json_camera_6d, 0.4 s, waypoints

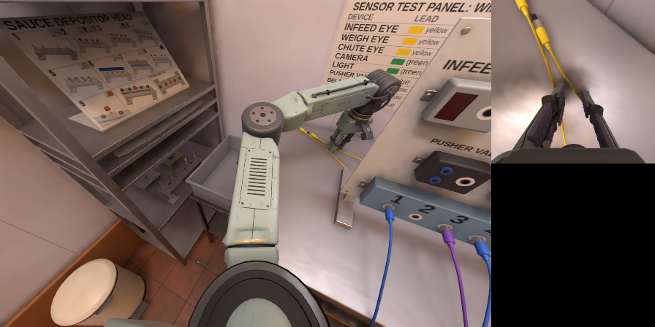R 364 -70 653, -3 59 81, 99 -11 11, 29. Base. Head 10 45. Camera 1315, 0 -71 -71
{"arm": {"position": [0.364, -0.070, 0.653], "rotation": [-0.154, -0.803, 0.575, 0.988, -0.111, 0.111], "gripper": 0.029}, "base": [0.000, 0.000, 0.000], "head": [0.173, 0.785]}

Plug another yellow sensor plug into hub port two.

{"arm": {"position": [0.368, -0.066, 0.653], "rotation": [-0.137, -0.810, 0.569, 0.990, -0.099, 0.097], "gripper": 0.029}, "base": [0.000, 0.000, 0.000], "head": [0.172, 0.784]}
